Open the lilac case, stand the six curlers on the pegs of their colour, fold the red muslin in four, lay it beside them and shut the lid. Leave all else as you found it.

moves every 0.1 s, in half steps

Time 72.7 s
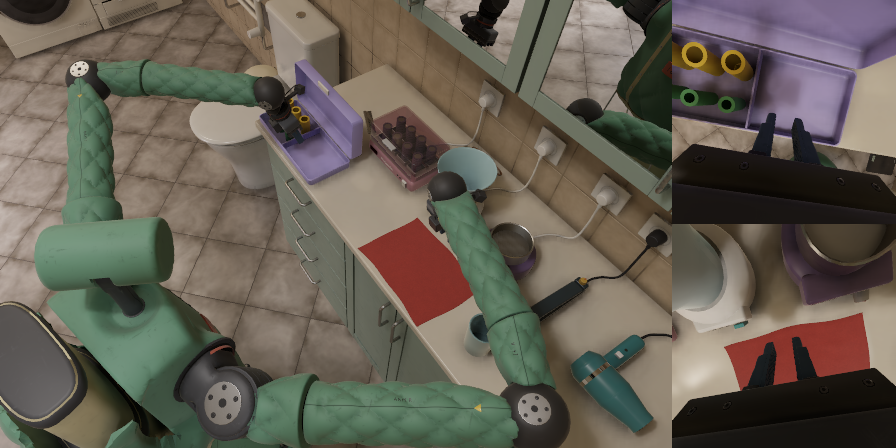C554 R563774434517598509549500413024e572719304 L462771522528594518552501414024e319715527

L559500391e586476510
L560500389499500497500e591478508
L560500389e595478506
L558500393501502498500e599480501
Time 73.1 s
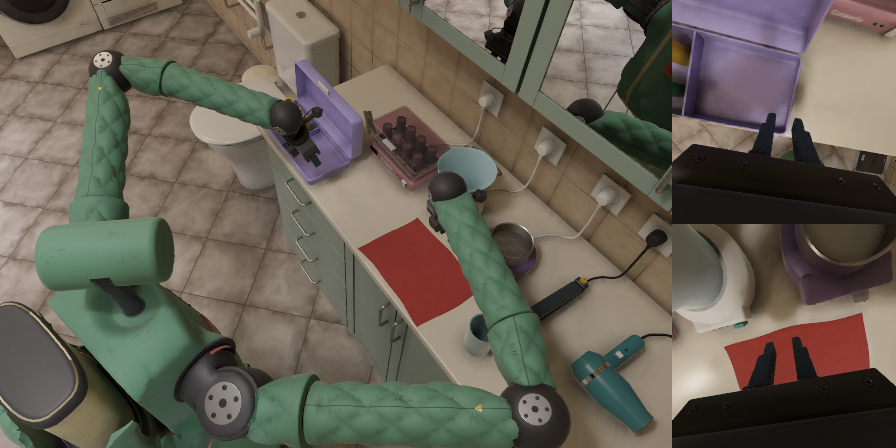C554 R563775434517598509549500413024e572719304 L476772499529594518552500414024e337709528

L558500393e604478497
L559500391501502498500e609478493
R498496499 L557498390e610480489
L557500390499502497500e614484482
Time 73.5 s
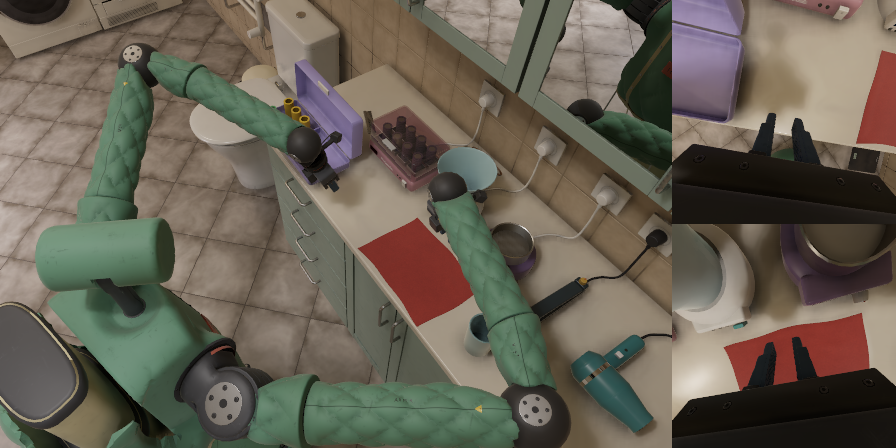C554 R563775434516598509549500413024e572719304 L489772475530594518551500414024e360702526

L559500391500502496500e615484476
Re501496512 L559500391e618486470
L556498392501500498500e618488466
L555500393501500498500e620490458
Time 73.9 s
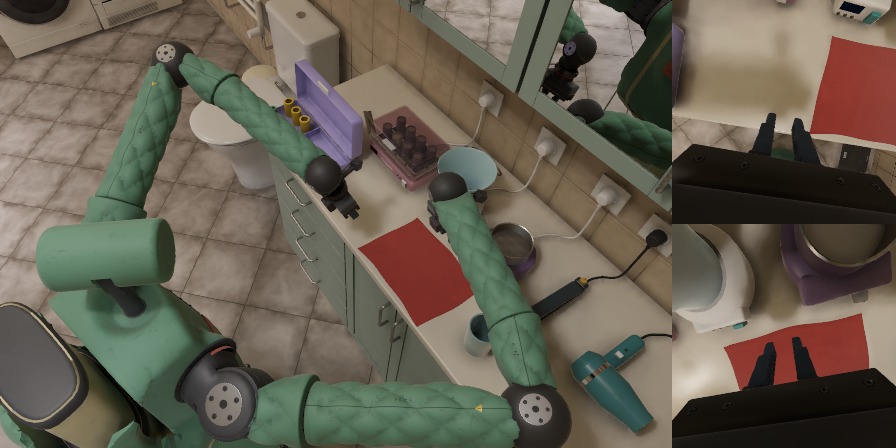C554 R563775434517598509549500413024e572718304 L502773452531593519550500414024e385697519

L557500394501502498500e616492453
L559500391e617494447
L556500392500502496500e610498443
L558498393e608500438
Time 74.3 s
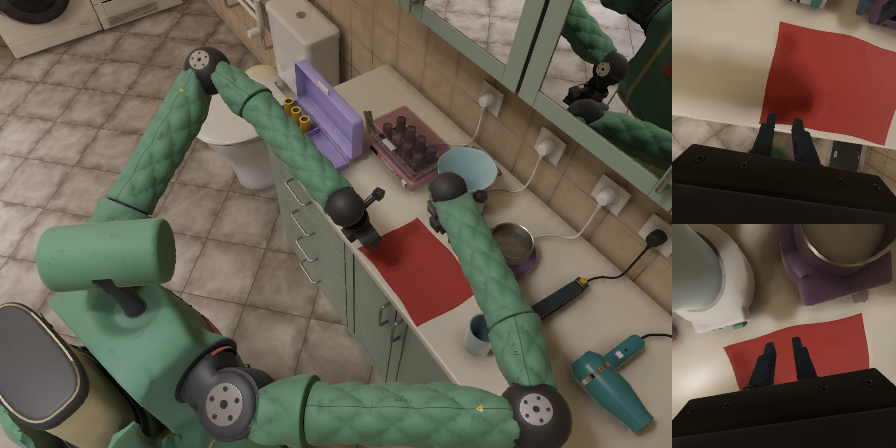C554 R563775434516598509549500413024e572718304 L515774428533593519549500413024e409694507

L554498395e603502435
L543498416e581504446
L529498443501502498500
L512498473
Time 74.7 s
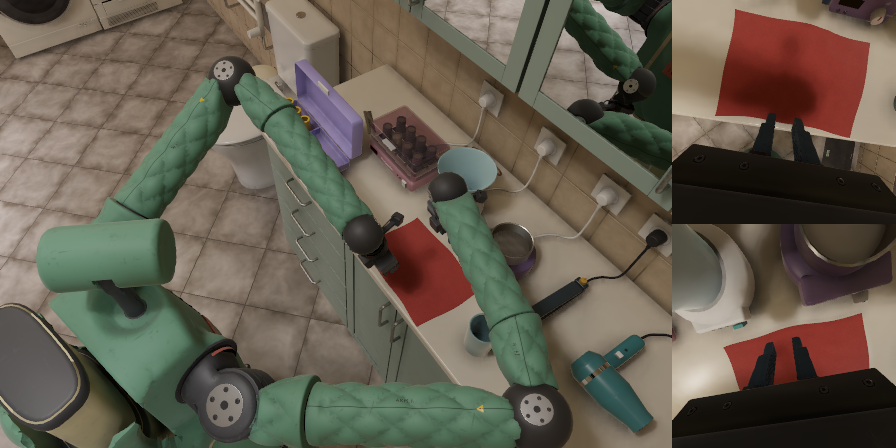C554 R563775434516598509549500413024e572718304 L524774412533592519549500413024e426692495

hold
hold
L498496499
R498500499 L499500497
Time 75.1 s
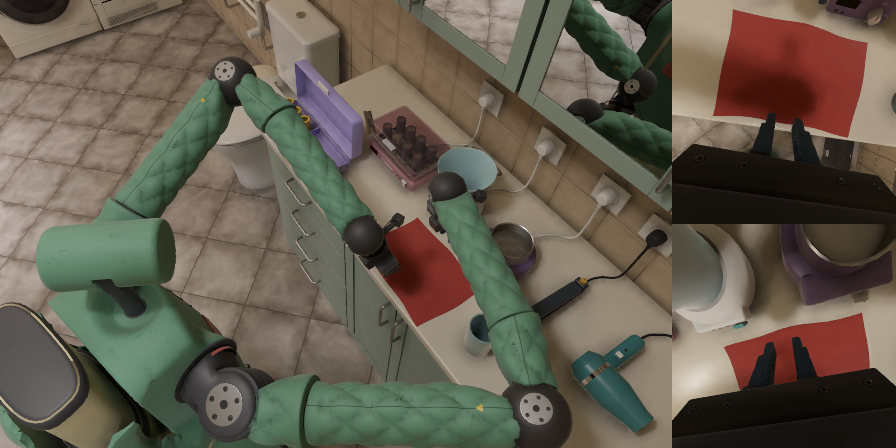C554 R563775434517598509549500413024e572718304 L524774412534592519549500413024e427692495

R500522500 L501522498500498500500
R503546499 L504546500
R504562500501498498500 L509564500501496498500
R504564500 L509566500e530540496
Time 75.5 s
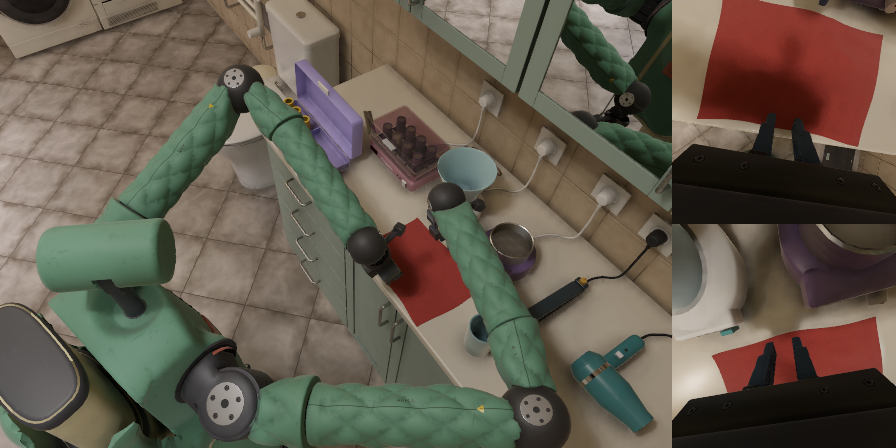C554 R564785434517598510550500413024e573722304 L526785412534592520551500414024e430697494

R500552500500498500500 L503552499e522534496
R498532499 L498532499e516528500
R497512501 L496514498e511520501
Le506512501
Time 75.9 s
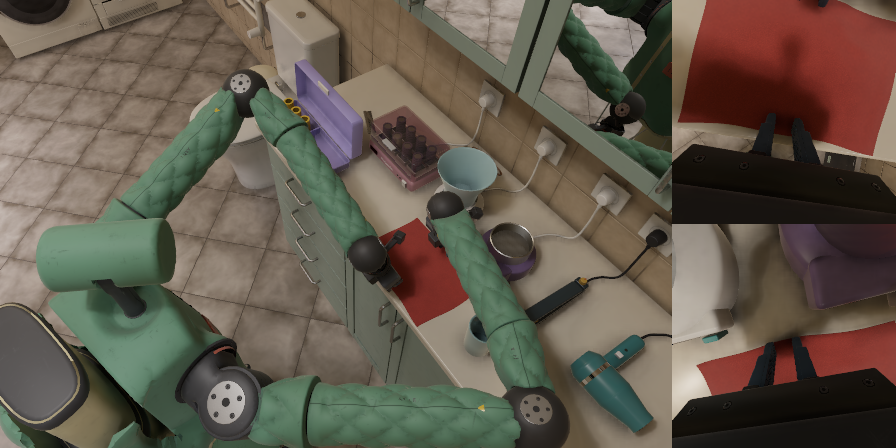C554 R564792434517598510551500414024e573725305 L527791412534592520551500414024e433701494

hold
L499502502500498500500
hold
hold
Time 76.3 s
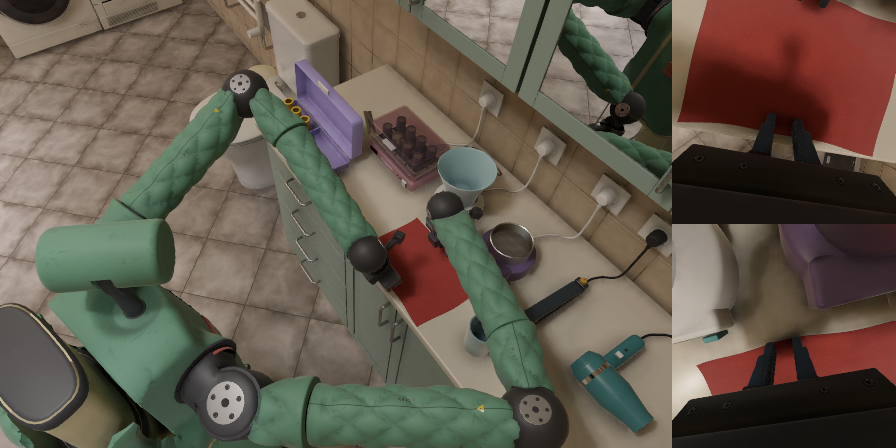C554 R564792434516598510551500414024e573725305 L527791412534592520551500414024e433701494

R498500499500500500495 L498502499500500500495
hold
hold
hold
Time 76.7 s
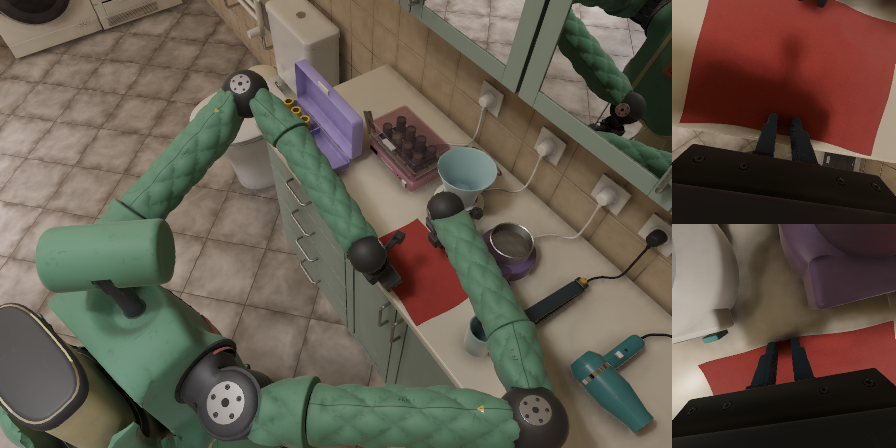C554 R564792434516598510551500414019e573725305 L527791412534592520551500414019e433701494

R498500499500500500496 L497502501500500500496
hold
hold
R498500499499500497492 L497502501500500500492
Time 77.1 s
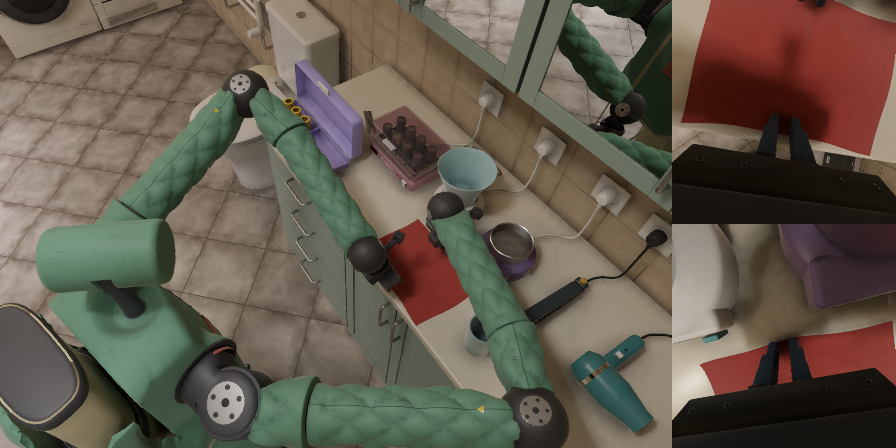C554 R564792434516598510551500414008e573725305 L527791412534592520552500414007e433701494

R498500499499500497492 L497502501500500500492
R497502501500500500500 L497502501499500502495
hold
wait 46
R498500499 L497500501
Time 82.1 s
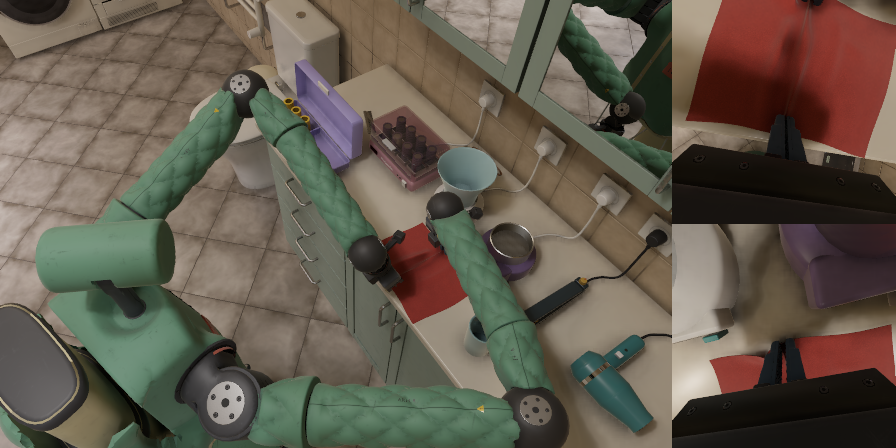C554 R564792434517598510551500414008e573725305 L527791412534592520552500414002e433701494

R498492499 L497492501
R498484499 L498482499
R498484499 L498482499
R497488501500500500495
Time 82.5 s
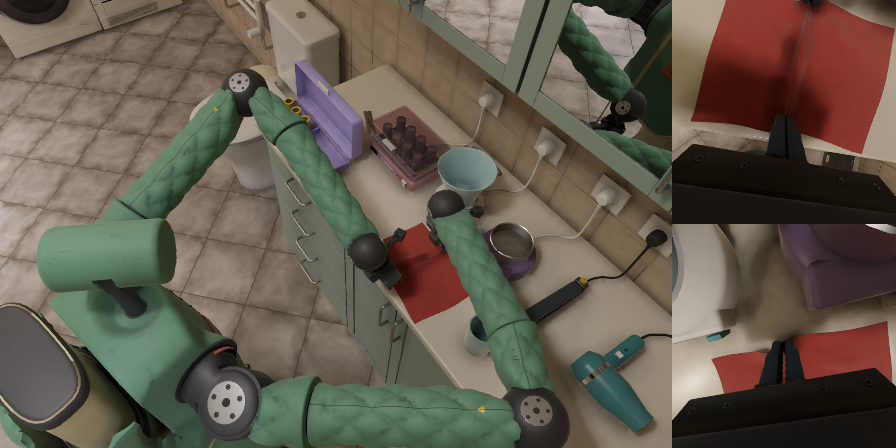C554 R564790434516598510551500414006e573725304 L527789412534592520552500414002e432700494

hold
hold
hold
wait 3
L495498502
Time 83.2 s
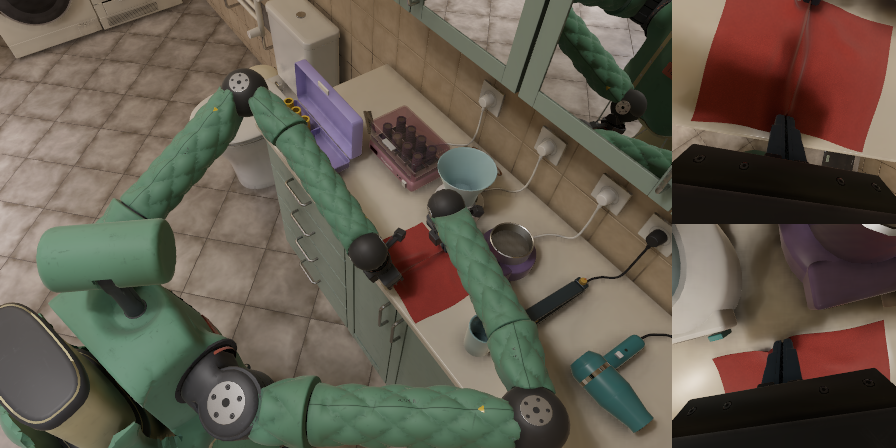C554 R564790434516598510551500414002e573725305 L527789412533592520552500414002e432700494

hold
hold
hold
R490476510e499486518 L490476510
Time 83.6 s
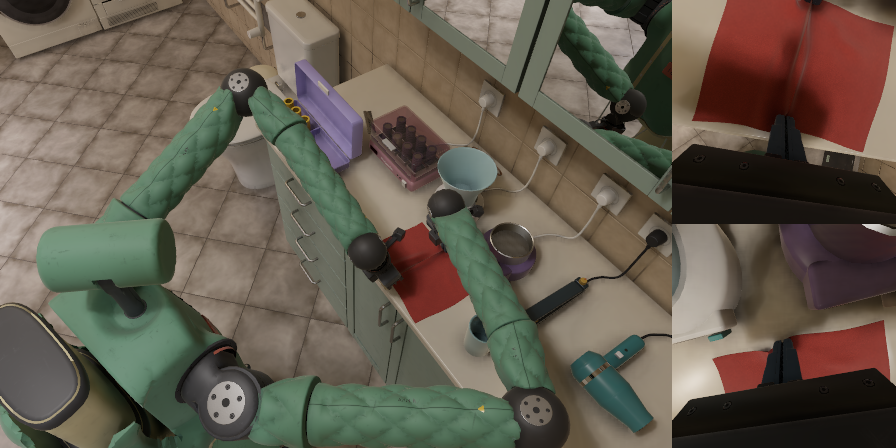C554 R564790434516598510551500414002e573725305 L526789412533592520552500414002e432700494

R483452523 L483452523
R477430535 L478432533e459474521
R475422539 L475424539e452470522
R475418539 L474420540
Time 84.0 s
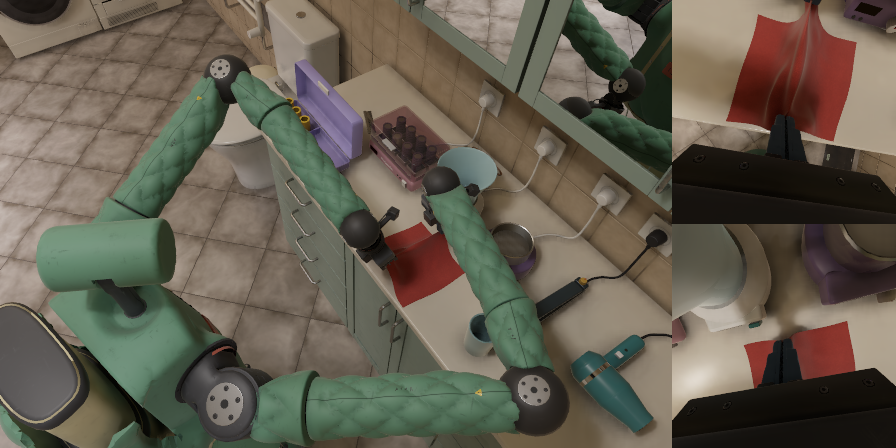C554 R560775442516598510551500414002e572717311 L522774420534592520552500414002e422693498

R475420539 L475420539
R475420539 L476420537
R476424537e491466550 L476424537e452478517
R482438525 L482440525
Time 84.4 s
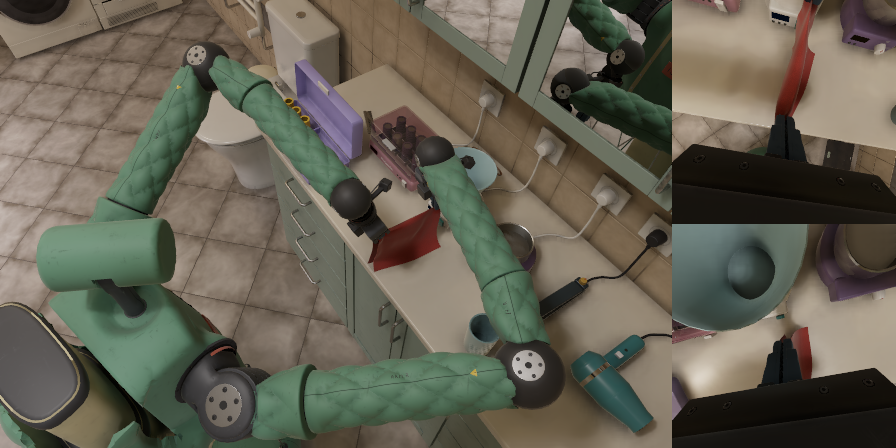C554 R555759450516598510551500414002e570710320 L517758428534592520551500414002e410687503

R493460510 L491460509
R508496486 L505496487
R517524468 L517526468
R524546456 L525546454
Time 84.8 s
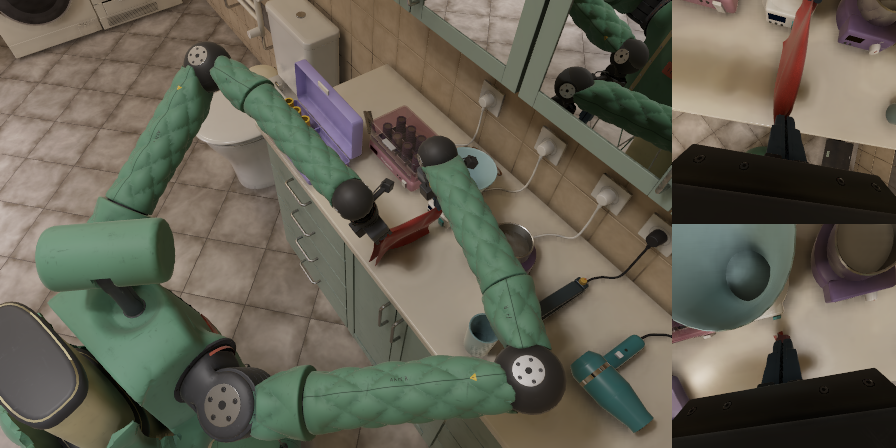C554 R557760446516598510551500414002e570710318 L520760424533592520551500414002e412686501

R526554452 L527552451e563524472
R527554451 L526552452
R525552450e504532454 L524552452
R525552450 L525554450
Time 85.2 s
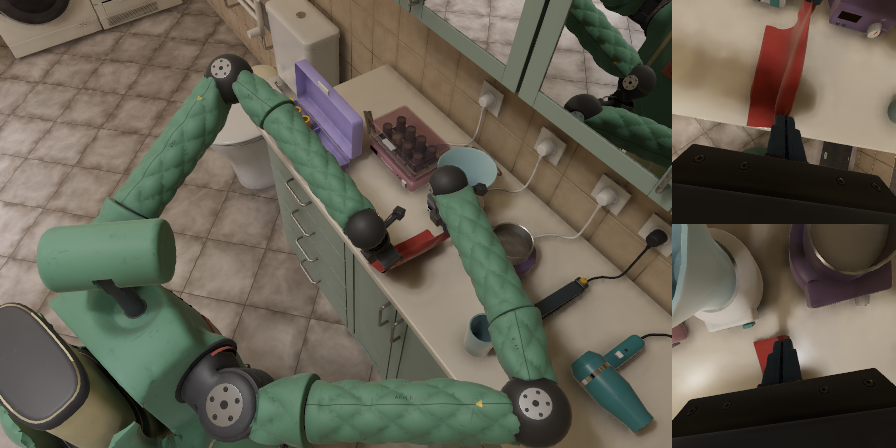C554 R564773435516598510551500414002e572717306 L526772413533592520552500414002e425690495

R527552451 L525554450
R527554451 L527556451
R526552452 L527552451e560534464
R524544456 L522544455e553530465
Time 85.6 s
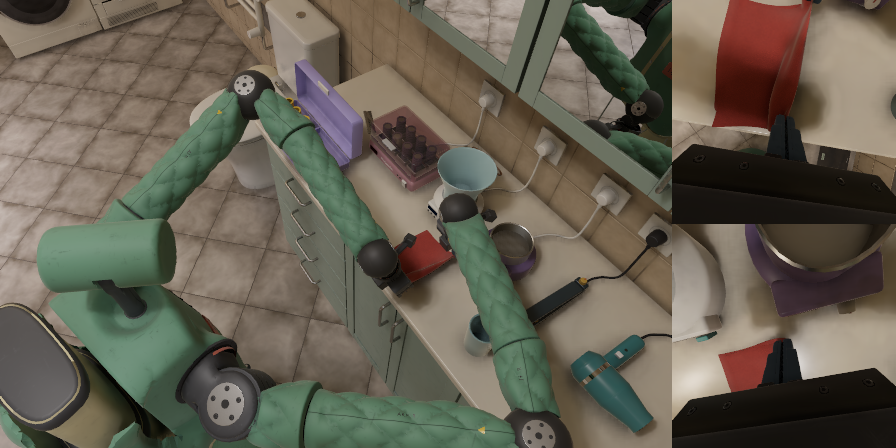C554 R570785425516598510551500414002e572724295 L532784402533592520552500414002e437697487

R521536461 L519536460e544526469
R514526469 L514528469e537528474
R512516474501500498522 L512516474501502498523
R506508485 L506506485
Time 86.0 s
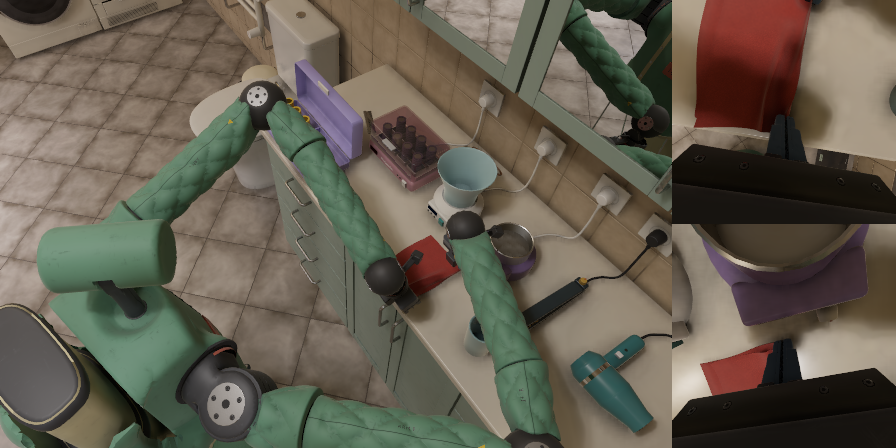C554 R574790418517598511551501414003e571728288 L536790396534592520551500414002e445700481

R500502496498500499500 L500500496
hold
R497496501
hold
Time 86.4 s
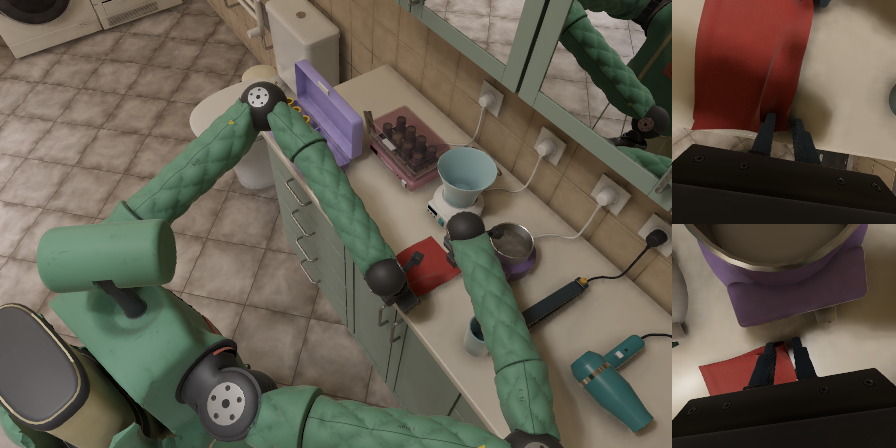C554 R574791418517598510551500414024e571729287 L536790396534592520551500414025e445700481

R496492498 L496492498
R498470499 L497470501
R496448500501504503500 L494448506497496501500
R488448501502518508500e500488504 L485450528489480503500
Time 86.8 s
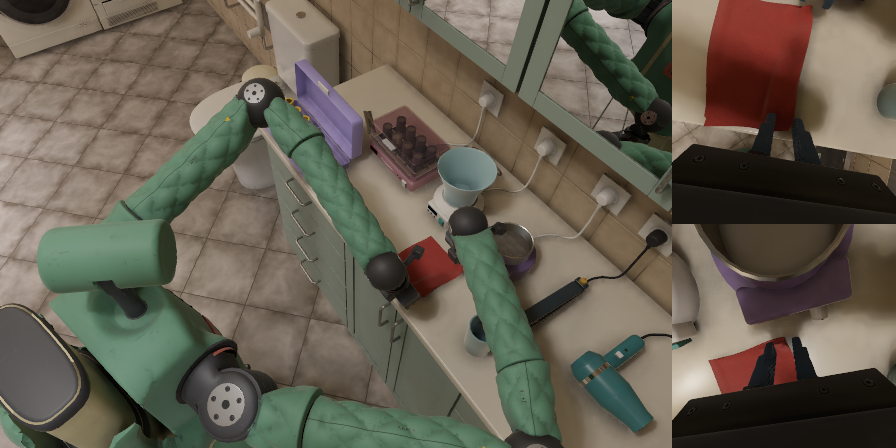C554 R574784418515598510548501412024e571727287 L535783397533592519553499416025e443698482

R483460498505536516500e499488506 L475464550479464505500
R479472498506548523500 L469474570474454506500
R477478497506552526500 L465482577471448507500e447528565
R477480497508554527500 L465482579468446508500e443528564
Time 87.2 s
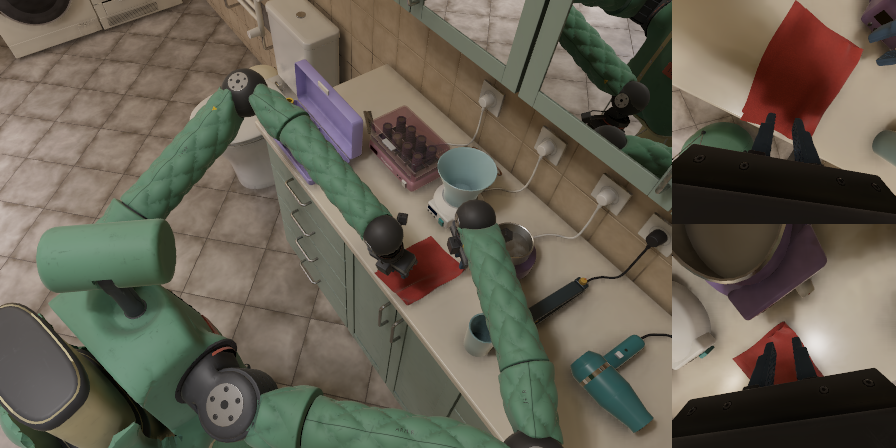C554 R569779418502599511514510402024e570726286 L529779412523597510580487441025e432700494

R477480497508556527500 L466480575468446508500
R473480495506556526500 L474482570470446509500
R470484493506554526500 L483488561470446509500
R468492487508554527500 L500492546470446509500
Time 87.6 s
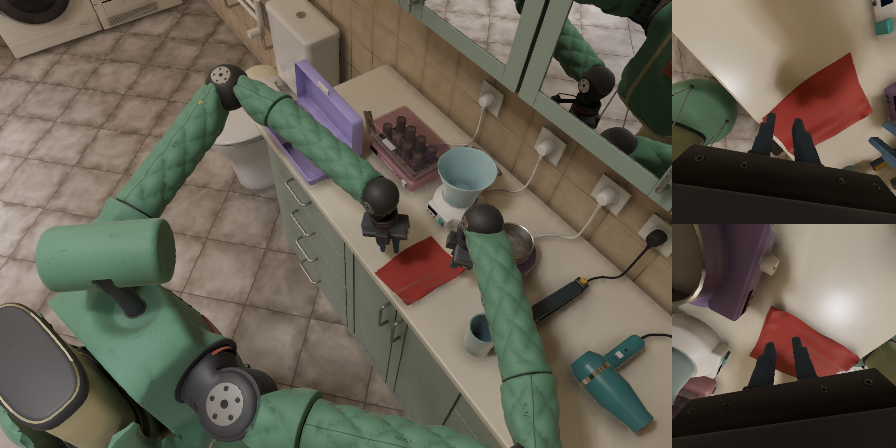C554 R564776416488598518470514406024e569728281 L525776427516599495597484481025e419706507

R466496484508554527500e491514466 L516498529471448507500e491536518
R463500480507554529500 L525500520469446506500e498536512
R461498479506554526500 L529500518469446506500e503540511
R461500479506554526500 L532500517469446506500e506542510
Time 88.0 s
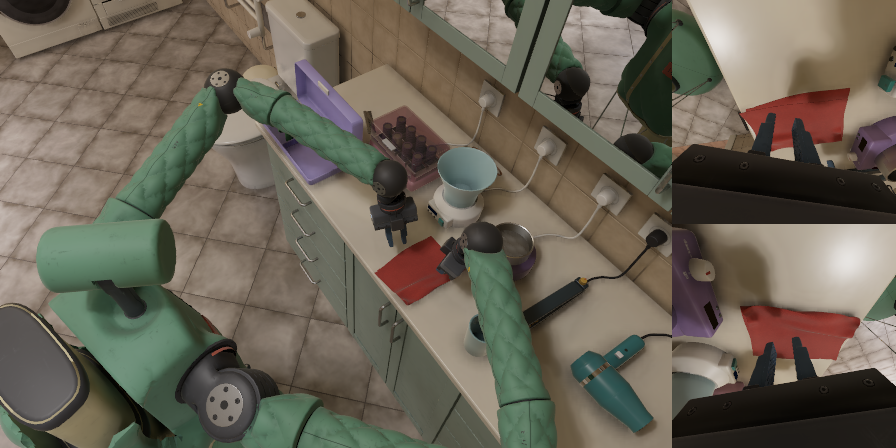C554 R557776412479593530433509427024e566731271 L531777431515597479597490524025e416712511

R465500481506552526500 L530502516471450507500e504540509
R470500484507542522500 L524500515477458506500
R479498489504528514500 L517500511484470505500
R487496495502516508500 L509498505490484501500
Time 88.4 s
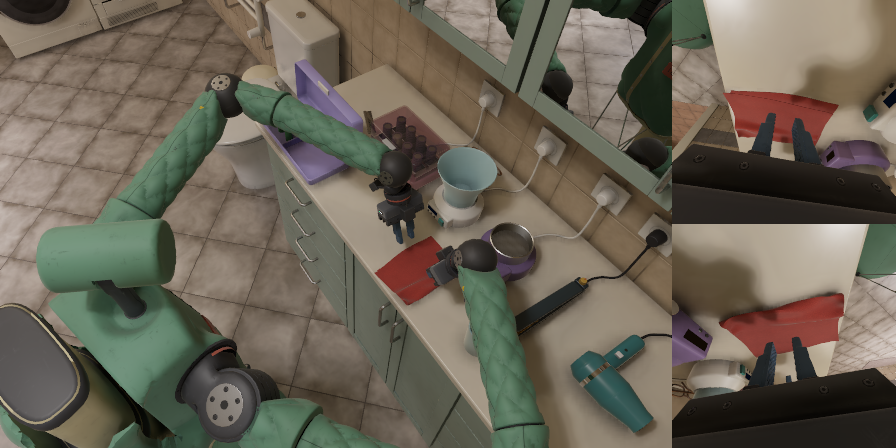C554 R551777409476589539414500448024e563735262 L536777434518593468586500551025e415718513

L502498501
hold
hold
R499518497500496500500 L498516492501496498500
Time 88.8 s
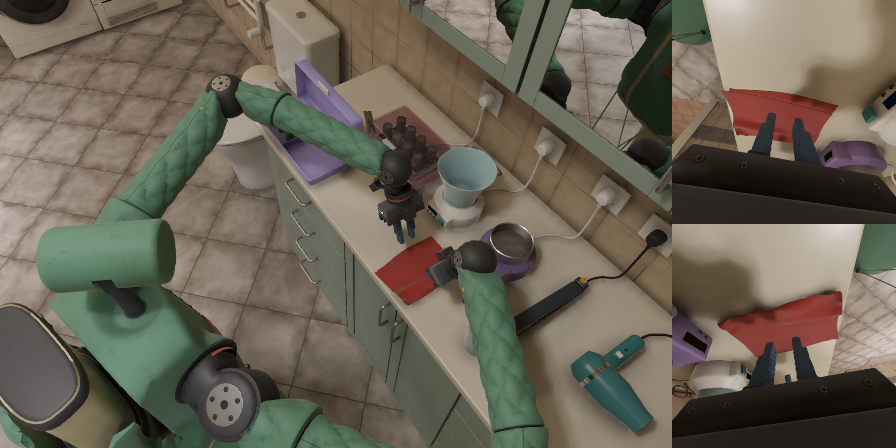C554 R551777409476588540414500449024e562735261 L536777434519593468586500551025e415718513

R500538496500492500500 L496538486501492498500
R500552496501488498500 L496552482500488500500
R499554497501488498500 L498552483500488500500
R499542497500492500500 L497542489e516518495
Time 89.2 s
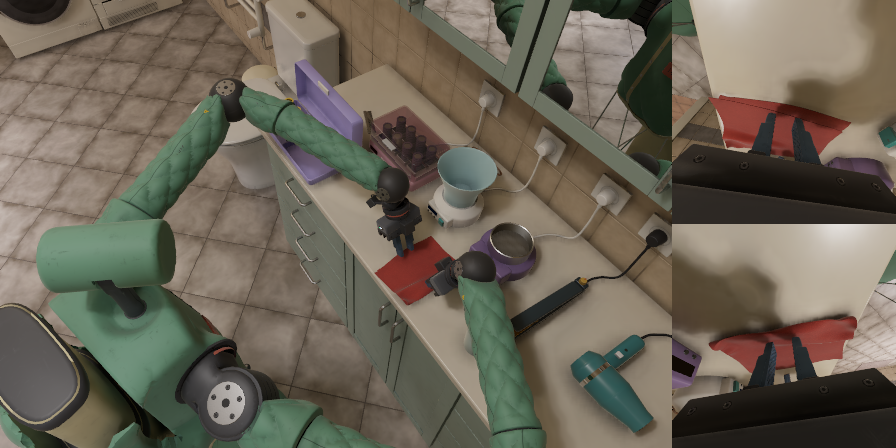C554 R552789409473588538418500442024e563738261 L536789430521593470582500558025e417722513

R498526499 L497528496501498498500
R496512498 L496510498
hold
R497500501 L498502499
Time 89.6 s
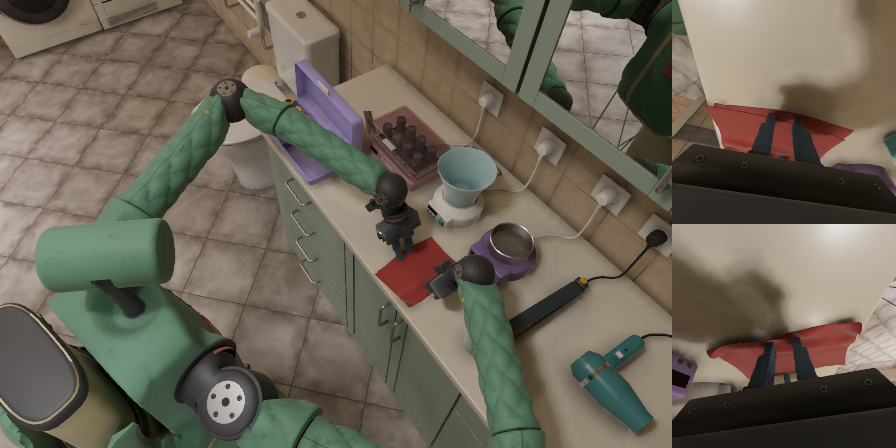C554 R552791408473588538419500442024e563739261 L536791430522593470581499558025e417722513

hold
R497500501500500500495 L497500501500500500494
hold
hold
hold
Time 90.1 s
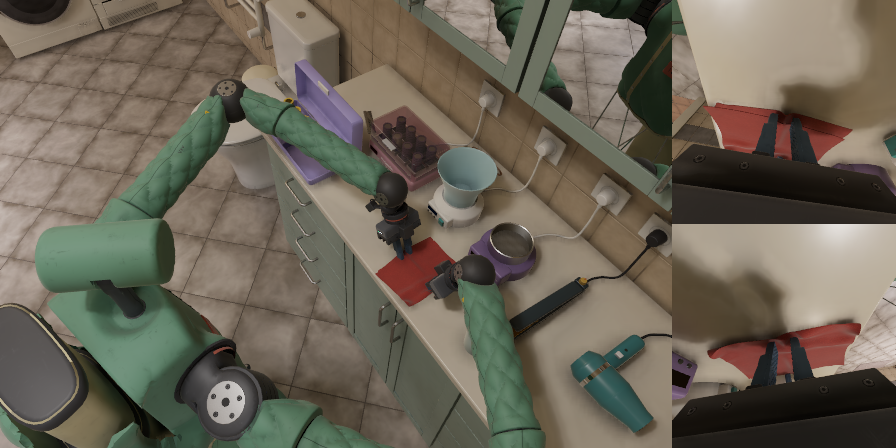C554 R552791408472588538419500442019e563739261 L536791430522593470581499558019e417722513

R497500501500500500496 L498500499500500500496
hold
hold
R498500499498500499492 L497500501500500500493
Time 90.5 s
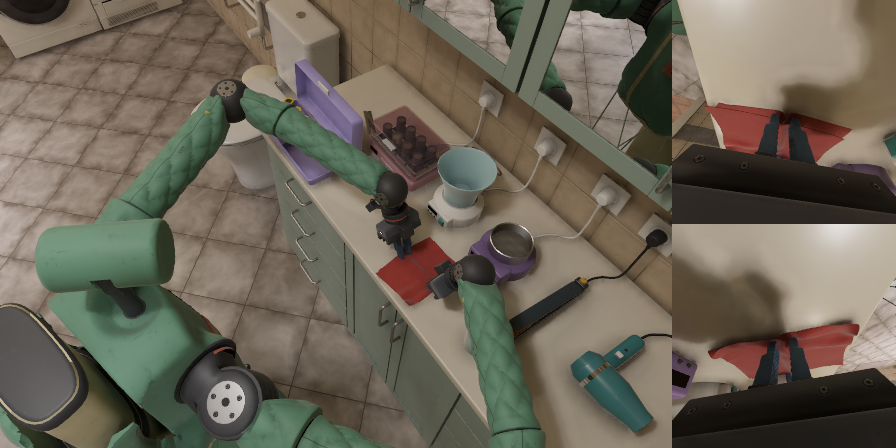C554 R552791408472588538419500442016e563739261 L536791430522593470581499558015e417722513

R498500499498500499492 L497500501500500500493
L497500501500500500495
hold
hold
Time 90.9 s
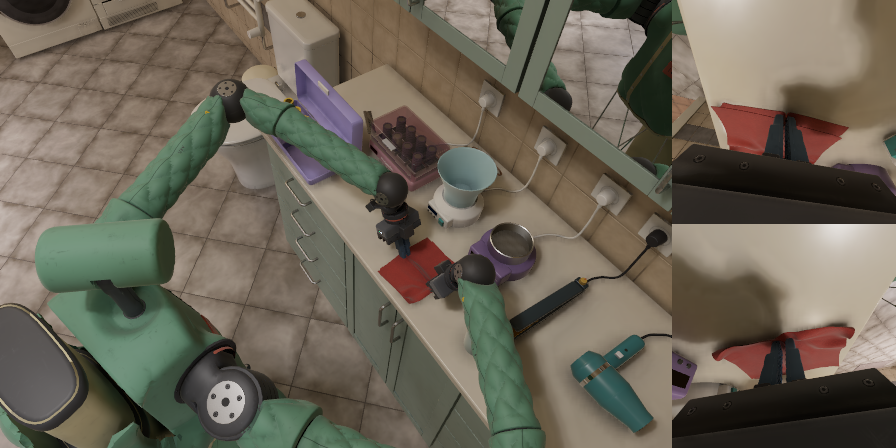C554 R552791408472588538419500441007e563739262 L536791430522593470581499558003e417722513

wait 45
R497498501
R497490501 L498490499
R500478500501500498495 L498478499
R498470499 L496470500
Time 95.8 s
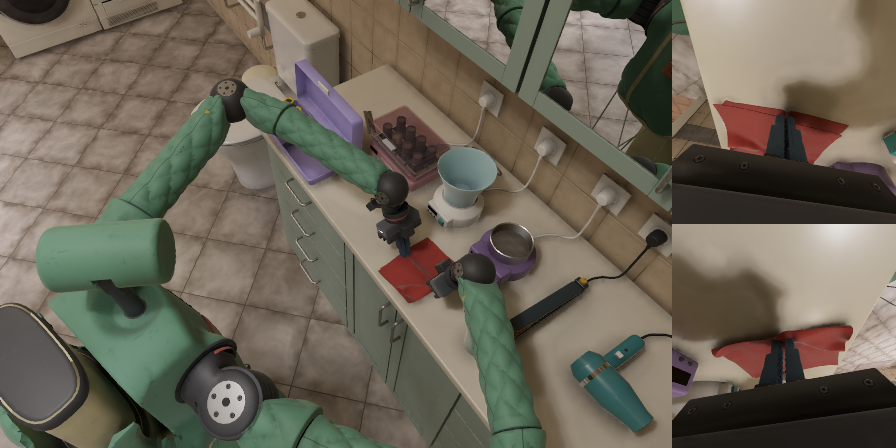C554 R552789409473588538419500442006e563739261 L537790430522593470581500558003e417722512

R496472498 L496470500
R496482500
L497492501
hold
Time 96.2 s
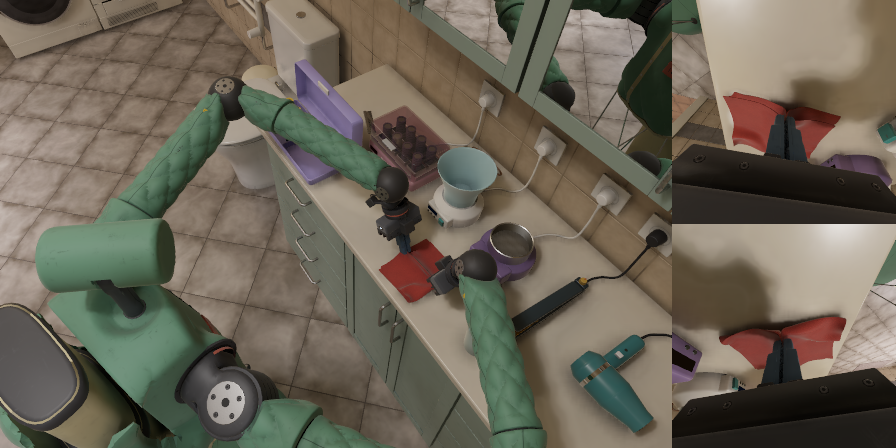C554 R552786408473588538419500442002e563738261 L536786430522593470581500558003e417720512

hold
hold
hold
R495470504 L494472503
R493442510e507482517 L491444509
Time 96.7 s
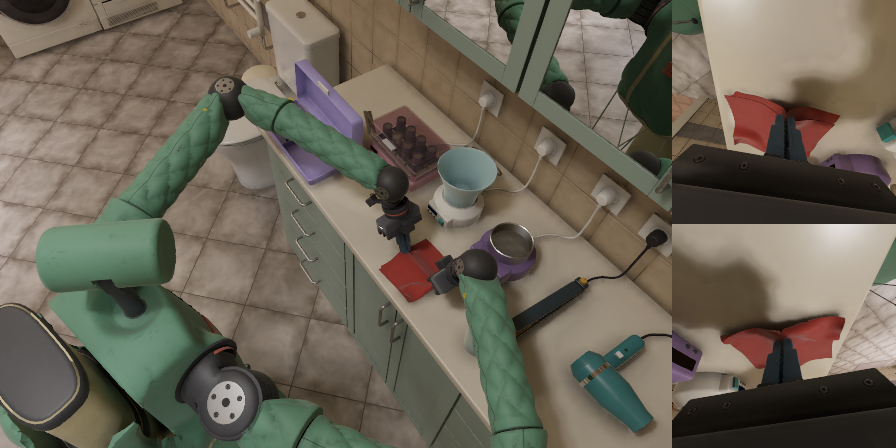C554 R552784409473588538419500442002e563738262 L536784431522593470581500558003e416719513

R489422512e508472523 L489422512e490470497
R485410515e510470528 L487412516e488466496
R481408522e512468536 L483406523e482468499
R476414532e514466546 L478414533e477476506
